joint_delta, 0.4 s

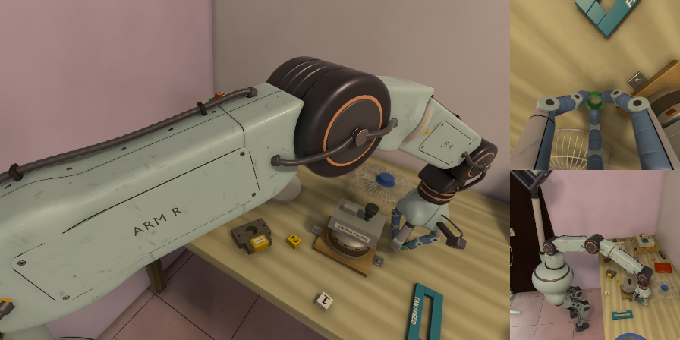R joints 56 63 49 8 63 -137, 357 -571 27, 1 -1 -100, 21 98 -1, 23, tips 0 -19 146, 16 9 147, -17 10 146. Torso joints 253. Camera -80 -249 529, 78 6 -63, 13 -99 7

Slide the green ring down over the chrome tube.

R505435496496570505485t500507497i490494495m509495496
